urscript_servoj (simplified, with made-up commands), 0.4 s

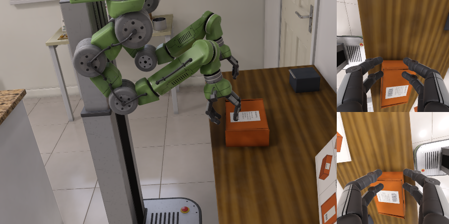R joints -10 -62 77 103 128 132 -30, 355 -165 168, 24 -2 -97, -96 16 -24, 46, tips 19 -31 147, 18 31 147, -18 31 147, -18 -31 147. L joints -2 -48 69 102 127 139 -50, 386 183 161, 24 -2 -97, 97 1 24, 44, tips 18 30 147, 18 -30 146, -18 -30 146, -18 29 146. Torso joints 744. Base. Camera 277 -1321 849, -9 87 -49, 99 5 -11
right: servoj([-0.1706, -1.0763, 1.3421, 1.8036, 2.2364, 2.3087, -0.5316])
right: rq_move(162)
right: set_thumb([0.019, -0.031, 0.147])
right: set_index([0.018, 0.031, 0.147])
right: set_middle([-0.018, 0.031, 0.147])
right: set_ring([-0.018, -0.031, 0.147])
left: servoj([-0.0386, -0.8385, 1.1979, 1.7757, 2.2250, 2.4244, -0.8770])
left: rq_move(167)
left: set_thumb([0.018, 0.030, 0.147])
left: set_index([0.018, -0.030, 0.146])
left: set_middle([-0.018, -0.030, 0.146])
left: set_ring([-0.018, 0.029, 0.146])
set_torso([0.744])
set_base([0.000, 0.000, 0.0000])

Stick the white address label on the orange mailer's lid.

right: servoj([-0.1680, -1.0681, 1.3405, 1.7937, 2.2367, 2.3066, -0.5330])
right: rq_move(160)
left: rq_move(166)
left: set_ring([-0.018, 0.030, 0.146])
